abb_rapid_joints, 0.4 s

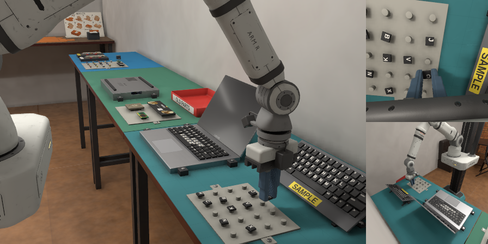R joints 1 54 94 0 32 70, 633 -15 843, 0 0 -100, 94 33 0, 15. Torso joints 583. Base. Camera 275 -680 1256, 22 92 -32, 97 -23 1
MoveAbsJ [1.4,53.7,94.2,-0.5,32.2,69.7], vmax, fine, tool0;
g_MoveTo 15.1;
Set_torso [583.2];
Set_base [0.0,0.0,0.0];

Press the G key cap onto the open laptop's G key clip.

MoveAbsJ [-6.9,52.3,96.0,-0.6,32.1,61.3], vmax, fine, tool0;
g_MoveTo 11.0;
Set_base [0.2,0.0,0.0];
